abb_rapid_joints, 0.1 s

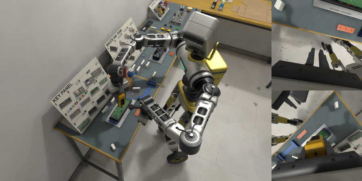R joints 96 3 -91 64 -75 85 127, 483 67 1055, -8 19 -98, 91 41 0, 42. L joints 97 55 -106 123 89 -80 32, 359 200 973, 0 0 -100, -59 -81 0, 15. Torso joints 461. Base. Camera 519 721 1960, -12 -61 -78, -99 16 2
T_ROB_R: MoveAbsJ [95.9,2.6,-90.7,64.1,-75.0,84.8,127.2], vmax, fine, tool0;
T_ROB_R: g_MoveTo 41.8;
T_ROB_L: MoveAbsJ [97.3,54.9,-105.6,123.2,88.5,-79.8,32.1], vmax, fine, tool0;
T_ROB_L: g_MoveTo 15.1;
Set_torso [460.9];
Set_base [0.0,0.0,0.0];

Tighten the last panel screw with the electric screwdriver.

T_ROB_R: MoveAbsJ [95.0,2.3,-91.5,63.7,-75.6,84.3,126.9], vmax, fine, tool0;
T_ROB_R: g_MoveTo 31.8;
T_ROB_L: MoveAbsJ [97.2,54.8,-105.6,122.9,88.7,-79.9,31.8], vmax, fine, tool0;
Set_base [0.1,-0.1,0.0];
